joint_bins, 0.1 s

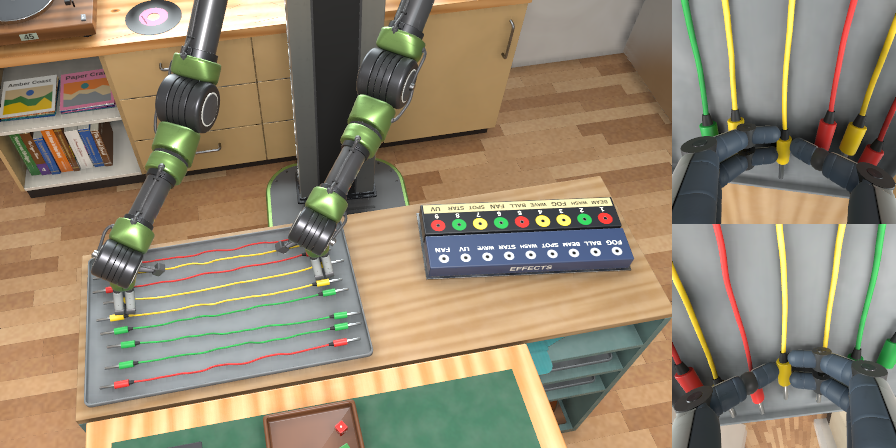R joints 27 39 38 -27 -105 -29, 559 -532 7, 7 -17 -98, 99 10 6, 9, tips 0 -13 130, 12 12 131, -12 12 130. L joints -34 44 30 19 -106 42, 518 -100 6, 4 12 -99, -99 -9 -5, 9, tips 0 14 130, 12 -12 131, -12 -12 131. Torso joints 617. Base. Camera 1319 -157 1269, -58 6 -81, 11 99 0

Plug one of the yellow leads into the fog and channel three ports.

128 128 128 128 128 128 13 128 131 126 128 128 128 128 126 127 128 128 128 128 128 128 0 128 131 127 128 128 128 128 128 128 128 128 128 128
